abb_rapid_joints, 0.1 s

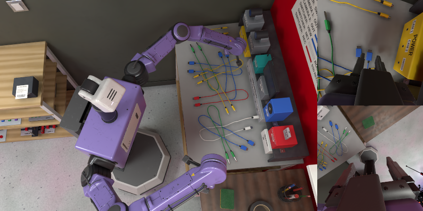R joints 139 26 67 81 90 122 -173, 489 -115 437, 0 0 -100, 0 -100 0, 94. L joints 98 70 52 62 -73 -85 138, 449 685 52, -17 38 -91, 90 44 2, 33. Torso joints 814. Base. Camera 423 -266 1528, -17 32 -93, 95 31 -7
T_ROB_R: MoveAbsJ [138.9,25.9,66.6,81.1,90.2,121.7,-172.7], vmax, fine, tool0;
T_ROB_R: g_MoveTo 94.0;
T_ROB_L: MoveAbsJ [98.0,70.0,51.5,62.2,-72.8,-84.6,137.9], vmax, fine, tool0;
T_ROB_L: g_MoveTo 32.8;
Set_torso [814.1];
Set_base [0.0,0.0,0.0];

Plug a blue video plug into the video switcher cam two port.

T_ROB_R: MoveAbsJ [138.8,26.0,66.6,81.3,90.2,121.5,-172.6], vmax, fine, tool0;
T_ROB_L: MoveAbsJ [92.5,65.1,51.0,58.6,-74.3,-83.3,141.1], vmax, fine, tool0;
Set_torso [815.3];
